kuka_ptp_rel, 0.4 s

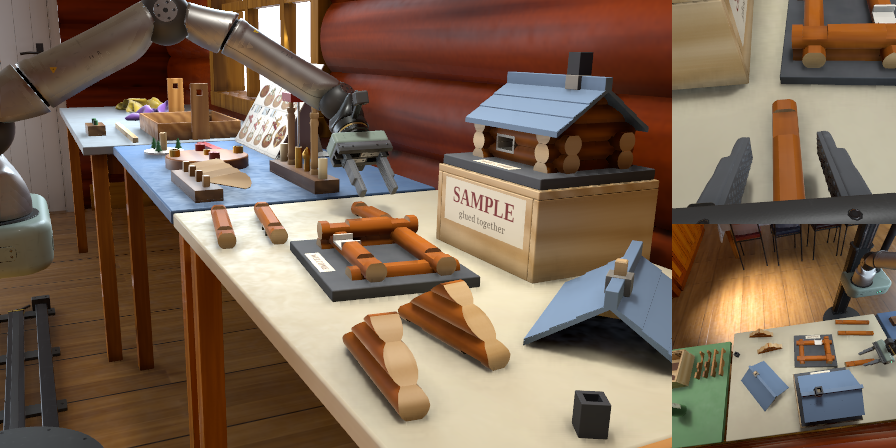R joints -2 55 -18 69 -43 58 -74, 687 -262 68, 0 -77 -63, -100 -1 0, 52. Torso joints 386. Base. Camera 119 -1352 317, 39 88 -25, 91 -41 1

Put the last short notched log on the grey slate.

PTP_REL {A1 -0.08, A2 0.60, A3 -0.03, A4 -0.61, A5 0.17, A6 0.67, A7 0.35}
